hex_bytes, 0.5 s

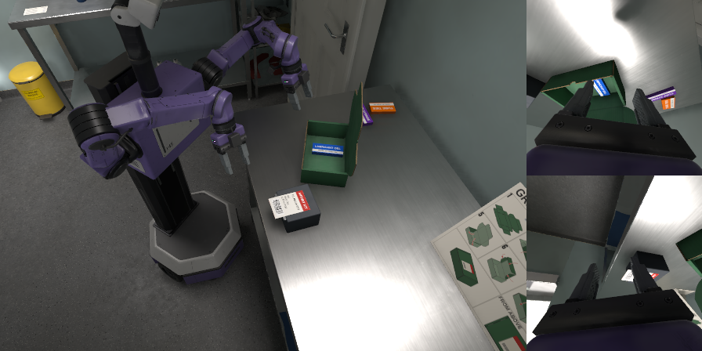R -101 839 682, 21 90 -37, 77 8 63, 57. L 125 834 978, 31 93 -18, 60 -4 80, 71. Base. Camera 1891, -2 80 61, 100 2 0

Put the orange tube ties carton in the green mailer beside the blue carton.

800800800800800800654748D8D95E79F7C47073E8800800800
